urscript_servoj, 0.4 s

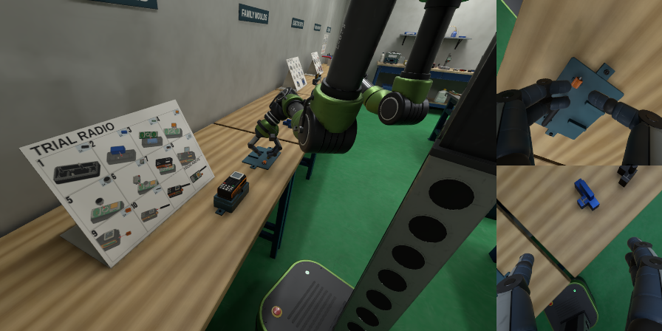R joints 36 -11 117 45 -90 73, 451 -379 154, 43 -18 -88, -39 -92 0, 126, tips 0 -75 146, 12 74 147, -12 74 147. L joints -44 4 88 -40 -92 -90, 420 -5 45, -1 1 -100, 67 75 0, 21, tips 0 20 130, 12 -18 131, -12 -18 130. Torso joints 779. Base. Camera -55 631 478, 56 -64 -52, -73 -68 6
servoj([0.6362, -0.1902, 2.0349, 0.7887, -1.5631, 1.2664]) # right
rq_move(0) # right
set_thumb([0.000, -0.075, 0.146]) # right
set_index([0.012, 0.074, 0.147]) # right
set_middle([-0.012, 0.074, 0.147]) # right
servoj([-0.7604, 0.0639, 1.5276, -0.6981, -1.6134, -1.5641]) # left
rq_move(212) # left
set_thumb([0.000, 0.020, 0.130]) # left
set_index([0.012, -0.018, 0.131]) # left
set_middle([-0.012, -0.018, 0.130]) # left
set_torso([0.779])
set_base([0.000, 0.000, 0.0000])

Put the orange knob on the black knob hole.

servoj([-0.7572, 0.0671, 1.4541, -0.6993, -1.5586, -1.5014]) # left
set_base([0.000, 0.000, -0.0001])
